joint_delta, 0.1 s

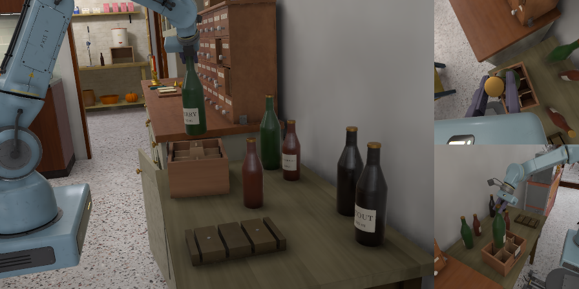R joints -24 20 4 91 29 49 98, 540 354 402, 23 65 -72, 95 -32 1, 27. Torso joints 505. Base. Camera 347 -888 467, 19 94 -27, 98 -21 -6

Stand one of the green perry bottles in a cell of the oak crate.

R468482503533509463533474
